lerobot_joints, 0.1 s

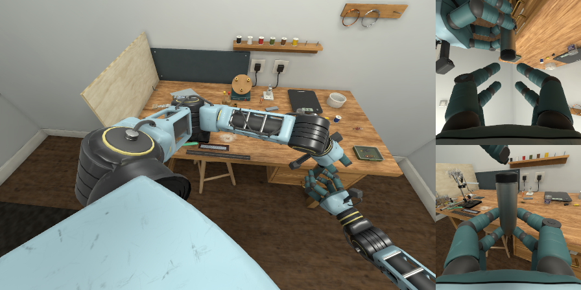R joints 66 25 -112 73 -128 -34 -69, 532 66 136, 34 94 -7, 94 -35 -6, 19, tips 19 -18 130, 19 17 130, -19 14 130, -19 -14 130. L joints 55 40 -63 119 33 -74 -40, 540 68 243, 67 -25 -70, 34 94 0, 25, tips 18 21 131, 19 -21 131, -19 -21 131, -19 20 131. Torso joints 726. Camera 102 59 659, 39 48 -79, 78 -63 0
{"right_j1.pos": 65.6, "right_j2.pos": 25.2, "right_j3.pos": -111.9, "right_j4.pos": 73.4, "right_j5.pos": -127.6, "right_j6.pos": -34.1, "right_j7.pos": -68.9, "right_grip.pos": 17, "right_thumb_x.pos": 18.8, "right_thumb_y.pos": -18.1, "right_thumb_z.pos": 130.4, "right_index_x.pos": 18.6, "right_index_y.pos": 17.4, "right_index_z.pos": 129.8, "right_middle_x.pos": -18.6, "right_middle_y.pos": 14.0, "right_middle_z.pos": 129.6, "right_ring_x.pos": -18.6, "right_ring_y.pos": -13.8, "right_ring_z.pos": 129.6, "left_j1.pos": 54.9, "left_j2.pos": 39.9, "left_j3.pos": -63.4, "left_j4.pos": 118.9, "left_j5.pos": 32.9, "left_j6.pos": -74.1, "left_j7.pos": -39.6, "left_grip.pos": 23, "left_thumb_x.pos": 18.5, "left_thumb_y.pos": 20.6, "left_thumb_z.pos": 130.7, "left_index_x.pos": 18.6, "left_index_y.pos": -20.8, "left_index_z.pos": 131.0, "left_middle_x.pos": -18.6, "left_middle_y.pos": -20.8, "left_middle_z.pos": 131.1, "left_ring_x.pos": -18.6, "left_ring_y.pos": 20.2, "left_ring_z.pos": 131.2, "t1.pos": 725.7}

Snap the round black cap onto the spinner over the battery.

{"right_j1.pos": 65.6, "right_j2.pos": 25.3, "right_j3.pos": -111.9, "right_j4.pos": 73.4, "right_j5.pos": -127.6, "right_j6.pos": -34.1, "right_j7.pos": -68.9, "right_grip.pos": 4, "right_thumb_x.pos": 18.9, "right_thumb_y.pos": 2.3, "right_thumb_z.pos": 122.3, "right_index_x.pos": 18.6, "right_index_y.pos": -13.0, "right_index_z.pos": 114.4, "right_middle_x.pos": -18.6, "right_middle_y.pos": -17.7, "right_middle_z.pos": 109.0, "right_ring_x.pos": -18.6, "right_ring_y.pos": 17.9, "right_ring_z.pos": 108.9, "left_j1.pos": 54.9, "left_j2.pos": 39.8, "left_j3.pos": -63.4, "left_j4.pos": 119.0, "left_j5.pos": 32.9, "left_j6.pos": -74.1, "left_j7.pos": -39.6, "left_grip.pos": 15, "left_thumb_x.pos": 18.5, "left_thumb_y.pos": 16.6, "left_thumb_z.pos": 130.7, "left_index_x.pos": 18.6, "left_index_y.pos": -15.8, "left_index_z.pos": 131.0, "left_middle_x.pos": -18.6, "left_middle_y.pos": -15.8, "left_middle_z.pos": 131.1, "left_ring_x.pos": -18.6, "left_ring_y.pos": 15.2, "left_ring_z.pos": 131.2, "t1.pos": 725.7}
